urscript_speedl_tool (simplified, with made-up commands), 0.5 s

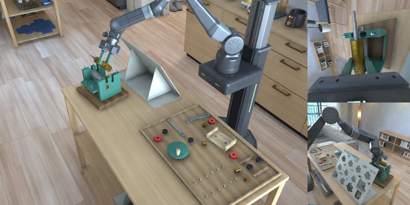R -282 877 1439, -42 83 -37, 62 56 55, 36. Base. Camera 1073, 0 63 78, 100 0 0

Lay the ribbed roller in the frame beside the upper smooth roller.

speedl(in_tool([0.004, 0.010, 0.012, 0.02, 0.00, 0.00]), a=5)
rq_move(205)
set_base([0.000, 0.000, 0.000])
